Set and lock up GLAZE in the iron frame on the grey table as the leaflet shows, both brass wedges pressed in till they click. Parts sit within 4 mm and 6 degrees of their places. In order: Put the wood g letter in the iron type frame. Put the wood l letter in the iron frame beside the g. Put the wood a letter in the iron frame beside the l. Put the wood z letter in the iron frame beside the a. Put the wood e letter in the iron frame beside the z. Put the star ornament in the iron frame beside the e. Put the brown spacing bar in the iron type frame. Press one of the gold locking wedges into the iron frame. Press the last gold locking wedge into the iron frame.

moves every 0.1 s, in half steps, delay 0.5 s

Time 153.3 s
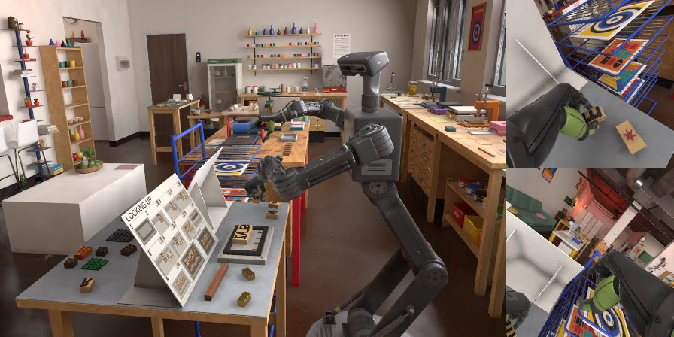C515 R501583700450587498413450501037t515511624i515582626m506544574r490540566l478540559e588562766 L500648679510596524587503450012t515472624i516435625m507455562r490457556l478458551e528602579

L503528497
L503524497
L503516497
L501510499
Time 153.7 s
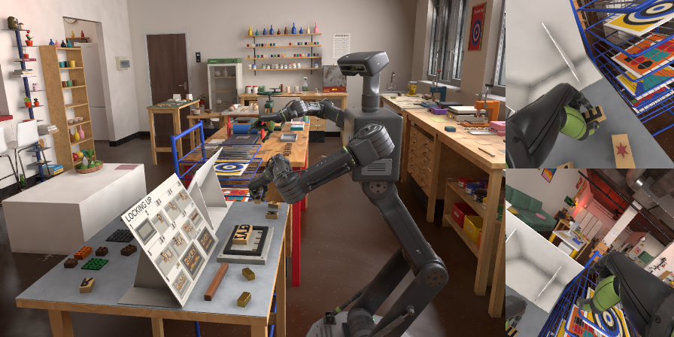C515 R501583700450587498413450501037t515511624i515582626m506544574r490540566l478540559e588562765 L500648679501596527598504482012t515472624i516435625m507455562r490457556l478458551e531607585

L501506499
L501504499
hold
hold
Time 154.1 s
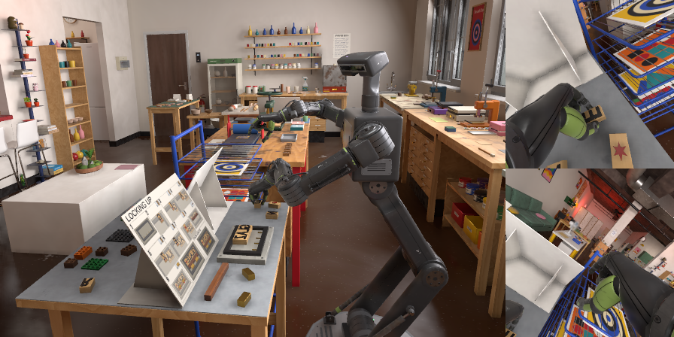C515 R501583700450587498413450501037t515511624i515582626m506544574r490540566l478540559e588562765 L500654679501596526599504484012t515472624i516435625m507455562r490457556l478458551e532610585

hold
Lt501492498i501508498
Lt499500500i500501500
Lt500502500i500498500
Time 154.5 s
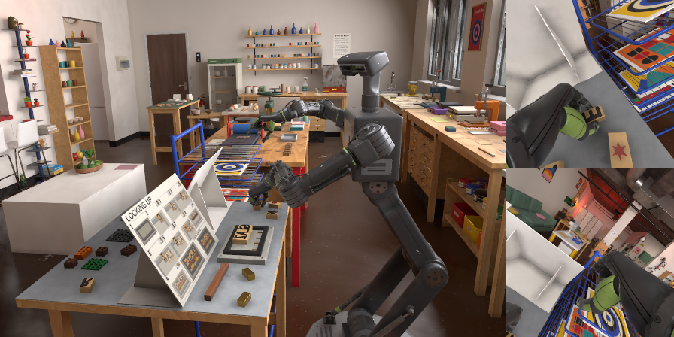C515 R501583700450587498413450501037t515511624i515582626m506544574r490540566l478540559e588562765 L500656679501596526599504484012t515472624i516435625m507455562r490457556l478458551e533611585

Lt500504500i500496500
Lt500508500i500492500m500501503r500501502l500501501
Lt500508500i500492500m500501507r501503503l500501504
Lt500505500i500495500m500502507r500502506l500501503
Lm500500506r500501504l501501506
L503488497m500500505r500500503l501501504
L503470497r500500502l501501504e490482502
L500454497494512503500t500511500i500489500m500500503r500500502
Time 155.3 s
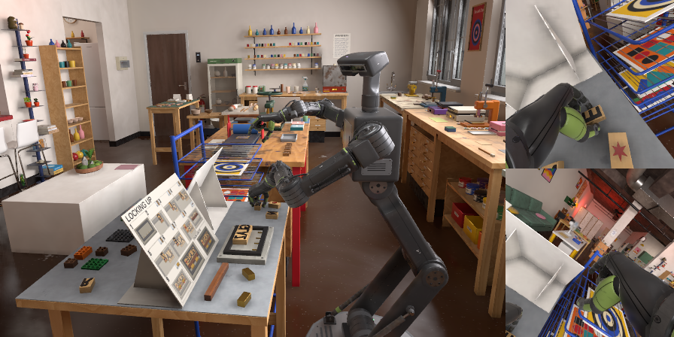C515 R501583700450587498413450501037t515511624i515582626m506544574r490540566l478540559e588562765 L500656679501596526599504484022t515478624i516428625m507456564r490458557l478459552e533611585

L500446497487532507500r500500502
L501456496482550510500r500500502
L500472494479562513500r500500502
L500486494478568514500e477450483
